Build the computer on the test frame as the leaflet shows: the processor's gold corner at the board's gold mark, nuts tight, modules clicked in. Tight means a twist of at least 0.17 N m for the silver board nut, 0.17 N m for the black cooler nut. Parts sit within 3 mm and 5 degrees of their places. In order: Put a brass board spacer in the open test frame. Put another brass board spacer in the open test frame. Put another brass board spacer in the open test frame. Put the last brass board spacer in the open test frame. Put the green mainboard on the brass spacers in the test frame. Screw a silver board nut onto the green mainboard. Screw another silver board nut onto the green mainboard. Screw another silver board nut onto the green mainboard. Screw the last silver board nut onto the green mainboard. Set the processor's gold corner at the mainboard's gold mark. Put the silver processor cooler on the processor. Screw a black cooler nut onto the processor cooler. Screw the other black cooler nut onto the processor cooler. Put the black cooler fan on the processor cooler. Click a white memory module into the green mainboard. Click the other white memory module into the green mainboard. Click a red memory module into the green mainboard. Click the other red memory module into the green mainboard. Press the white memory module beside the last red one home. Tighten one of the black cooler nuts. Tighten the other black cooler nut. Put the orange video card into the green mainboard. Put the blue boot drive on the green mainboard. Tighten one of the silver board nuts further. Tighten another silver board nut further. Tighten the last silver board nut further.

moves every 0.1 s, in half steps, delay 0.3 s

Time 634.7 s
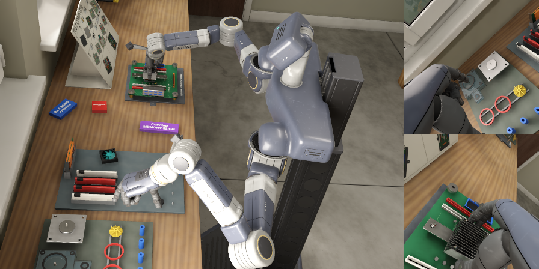C542 R482810690498600501496499600065t515506624i524586625m506586625r490541558l478541553e560749682 L488764469499600499600501492072t515513623i515394623m506457574r490460566l479461559e565764435

Rr500500502l500500502
Rr500500502
Rr500500502
R503496501r500500502l500500502
R503486501r500500502
R503474501
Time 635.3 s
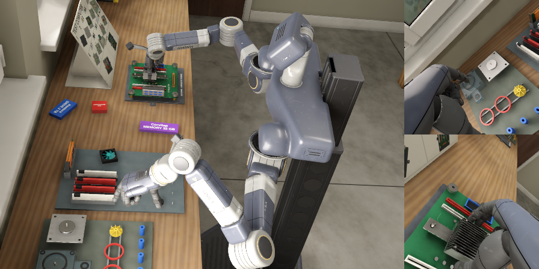C542 R482810690498600501496499600067t515506624i524587625m506587625r490541564l478540557e560749682 L488764469499600499600501492072t515513623i515394623m506457574r490460566l479461559e565764435

R502466499l501500501e502478499
R502466499
R502478499
hold
